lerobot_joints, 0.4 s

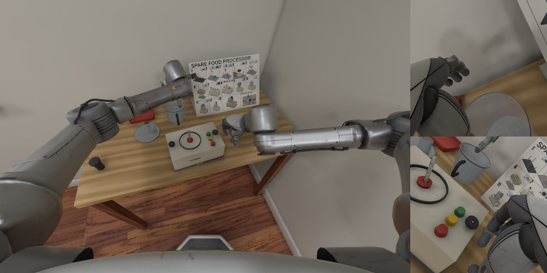R joints 57 56 -81 131 28 -64 71, 542 -102 154, 0 0 -100, 88 48 0, 15, tips 16 29 122, 18 73 124, 7 47 80, -11 44 71. L joints 64 27 -64 67 32 -79 85, 823 162 146, 0 0 -100, -86 -50 0, 104, tips 6 38 116, 24 -139 115, 6 -139 116, -11 -140 112. Torso joints 834. Base. Head 0 52. Camera 133 -1 686, 62 0 -79, 0 -100 0
{"right_j1.pos": 57.4, "right_j2.pos": 56.3, "right_j3.pos": -81.3, "right_j4.pos": 130.9, "right_j5.pos": 27.7, "right_j6.pos": -63.7, "right_j7.pos": 71.4, "right_grip.pos": 14, "right_thumb_x.pos": 16.1, "right_thumb_y.pos": 28.9, "right_thumb_z.pos": 122.4, "right_index_x.pos": 17.6, "right_index_y.pos": 72.7, "right_index_z.pos": 124.0, "right_middle_x.pos": 6.9, "right_middle_y.pos": 47.0, "right_middle_z.pos": 80.1, "right_ring_x.pos": -10.8, "right_ring_y.pos": 43.8, "right_ring_z.pos": 71.0, "left_j1.pos": 63.7, "left_j2.pos": 27.1, "left_j3.pos": -63.5, "left_j4.pos": 67.2, "left_j5.pos": 31.8, "left_j6.pos": -79.5, "left_j7.pos": 84.6, "left_grip.pos": 100, "left_thumb_x.pos": 5.9, "left_thumb_y.pos": 37.6, "left_thumb_z.pos": 116.0, "left_index_x.pos": 24.5, "left_index_y.pos": -138.7, "left_index_z.pos": 115.2, "left_middle_x.pos": 6.4, "left_middle_y.pos": -138.6, "left_middle_z.pos": 116.0, "left_ring_x.pos": -11.5, "left_ring_y.pos": -139.6, "left_ring_z.pos": 112.4, "t1.pos": 834.4, "forward.pos": 0.0, "left.pos": 0.0, "turn_left.pos": 0.0, "pan.pos": 0.0, "tilt.pos": 51.6}

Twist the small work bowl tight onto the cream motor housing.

{"right_j1.pos": 57.4, "right_j2.pos": 56.4, "right_j3.pos": -81.3, "right_j4.pos": 130.9, "right_j5.pos": 27.7, "right_j6.pos": -63.7, "right_j7.pos": 71.4, "right_grip.pos": 14, "right_thumb_x.pos": 16.0, "right_thumb_y.pos": 29.1, "right_thumb_z.pos": 122.4, "right_index_x.pos": 17.6, "right_index_y.pos": 72.5, "right_index_z.pos": 123.9, "right_middle_x.pos": 6.9, "right_middle_y.pos": 47.3, "right_middle_z.pos": 79.7, "right_ring_x.pos": -10.7, "right_ring_y.pos": 44.0, "right_ring_z.pos": 70.6, "left_j1.pos": 62.2, "left_j2.pos": 26.1, "left_j3.pos": -64.1, "left_j4.pos": 65.3, "left_j5.pos": 30.4, "left_j6.pos": -77.4, "left_j7.pos": 85.0, "left_grip.pos": 100, "left_thumb_x.pos": 6.1, "left_thumb_y.pos": 37.7, "left_thumb_z.pos": 116.1, "left_index_x.pos": 24.5, "left_index_y.pos": -138.5, "left_index_z.pos": 115.2, "left_middle_x.pos": 6.4, "left_middle_y.pos": -139.2, "left_middle_z.pos": 115.6, "left_ring_x.pos": -11.5, "left_ring_y.pos": -139.6, "left_ring_z.pos": 112.4, "t1.pos": 834.3, "forward.pos": 0.0, "left.pos": 0.0, "turn_left.pos": 0.0, "pan.pos": 0.1, "tilt.pos": 51.6}
